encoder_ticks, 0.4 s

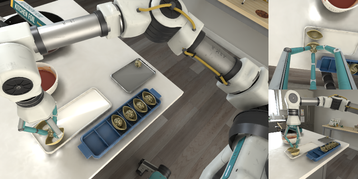R joints 113 -5 -103 65 -67 85 5, 514 205 78, 0 0 -100, -47 -88 0, 23, tips 0 -18 199, 16 9 199, -15 8 199. Torso joints 299. Base. Camera 235 261 656, 27 -51 -81, -77 -62 14
3336,1987,877,2787,1284,3020,2109,23,0,-18,199,16,9,199,-15,8,199,299,0,0,2048

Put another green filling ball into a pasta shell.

3316,1986,853,2801,1276,2987,2123,8,0,-15,199,11,7,198,-10,6,198,299,0,0,2048
